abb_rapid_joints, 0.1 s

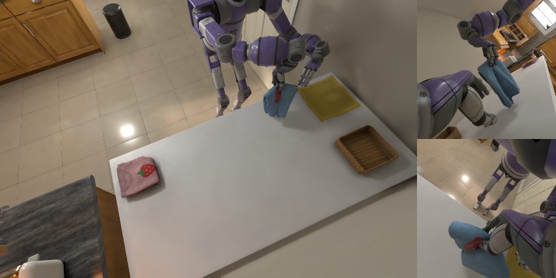R joints 121 6 -84 60 99 -104 -123, 562 0 1028, 44 -1 -90, -90 1 -44, 2, tips 19 40 124, 28 57 126, 4 57 125, -13 52 122. L joints 36 30 7 101 96 -64 -59, 518 188 932, 38 -55 -74, -42 61 -67, 48, tips 15 -15 125, 21 -78 125, 4 -78 125, -12 -79 122. Torso joints 422. Base. Camera 1088 -532 1833, -46 11 -88, 39 92 -9
T_ROB_R: MoveAbsJ [120.8,6.4,-84.0,60.2,99.5,-103.9,-123.3], vmax, fine, tool0;
T_ROB_R: g_MoveTo 2.1;
T_ROB_R: Set_thumb [19.4,39.9,123.7];
T_ROB_R: Set_index [27.9,56.8,125.7];
T_ROB_R: Set_middle [3.8,57.3,124.8];
T_ROB_R: Set_ring [-12.7,51.8,122.2];
T_ROB_L: MoveAbsJ [35.7,30.2,6.6,100.7,95.9,-63.9,-59.2], vmax, fine, tool0;
T_ROB_L: g_MoveTo 47.9;
T_ROB_L: Set_thumb [14.7,-15.2,124.5];
T_ROB_L: Set_index [21.3,-78.0,125.5];
T_ROB_L: Set_middle [3.9,-78.2,125.4];
T_ROB_L: Set_ring [-12.4,-78.6,121.6];
Set_torso [422.1];
Set_base [0.0,0.0,0.0];

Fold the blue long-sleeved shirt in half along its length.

T_ROB_R: MoveAbsJ [120.9,6.4,-84.0,60.2,99.5,-104.0,-123.4], vmax, fine, tool0;
T_ROB_R: g_MoveTo 0.0;
T_ROB_R: Set_thumb [20.4,74.8,104.6];
T_ROB_R: Set_index [19.2,36.0,116.1];
T_ROB_R: Set_middle [4.8,47.5,120.2];
T_ROB_R: Set_ring [-12.5,51.9,121.9];
T_ROB_L: g_MoveTo 48.0;
T_ROB_L: Set_thumb [14.8,-14.9,124.6];
T_ROB_L: Set_index [21.2,-78.1,125.5];
T_ROB_L: Set_middle [3.9,-78.3,125.4];
T_ROB_L: Set_ring [-12.3,-78.8,121.7];
Set_base [0.2,-0.1,0.0];
